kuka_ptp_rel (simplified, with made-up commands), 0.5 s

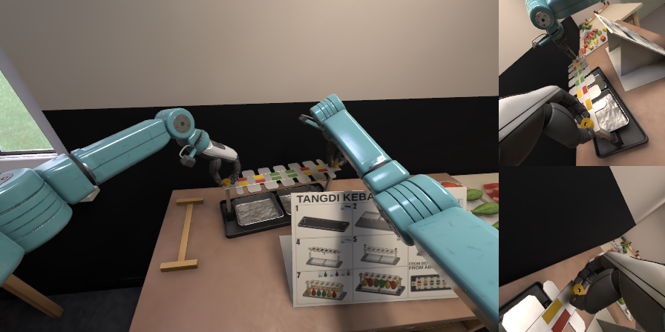R joints 76 15 -34 48 2 -102 75, 664 -348 179, -1 0 -100, 33 -94 0, 19, tips 14 30 124, 24 63 125, 6 64 126. L joints 89 14 -77 58 95 -62 -28, 608 14 180, -1 0 -100, -38 92 0, 18, tips 16 -30 124, 24 -63 126, 6 -63 125. Torso joints 313. Base. Head -6 36. Camera 153 -9 563, 80 -8 -59, -10 -99 0

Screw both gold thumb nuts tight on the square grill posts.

R: PTP_REL {A1 -5.21, A2 5.28, A3 0.91, A4 12.99, A5 4.34, A6 2.41, A7 -11.34}
R: GRIP(25.9)
R: SET_thumb({thumb_x -0.5, thumb_y -4.2, thumb_z 0.3})
R: SET_index({index_x 0.1, index_y 4.6, index_z 0.2})
R: SET_middle({middle_x 0.1, middle_y 3.4, middle_z 0.5})
L: PTP_REL {A1 2.02, A2 3.94, A3 -5.84, A4 10.53, A5 -8.68, A6 6.72, A7 24.32}
L: GRIP(26.1)
L: SET_thumb({thumb_x 0.4, thumb_y 3.6, thumb_z 0.4})
L: SET_index({index_x 0.2, index_y -4.9, index_z 0.3})
L: SET_middle({middle_x 0.0, middle_y -4.6, middle_z 0.3})
